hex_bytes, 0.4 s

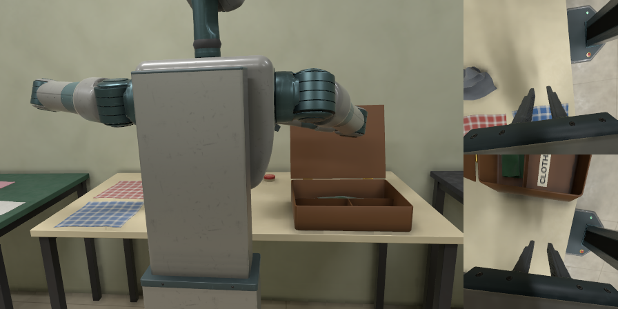R 62 387 1229, -1 100 2, -13 2 -99, 34. L -292 394 1283, 2 100 0, -12 0 -99, 32. Base. Camera 535, -1 23 97, 100 4 0

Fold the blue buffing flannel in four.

4A28D585D7FB8057E5A7682790A820800800800C0B800800800
